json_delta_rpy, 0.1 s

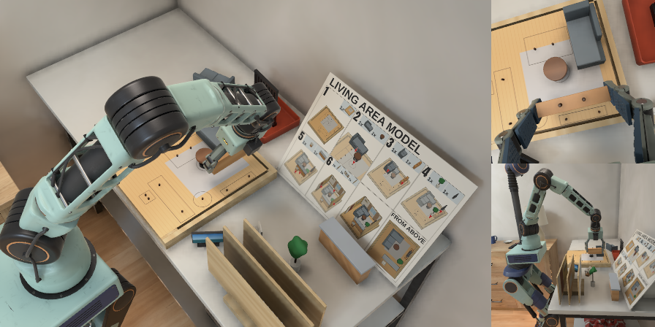R 488 -2 109, 3 37 -93, 100 -8 0, 99. Base. Camera -66 -618 1143, 43 43 -79, 72 -70 1

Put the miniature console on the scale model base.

{"arm": {"position": {"x": 0.4, "y": -9.7, "z": -9.2}, "grip": 0.65}}
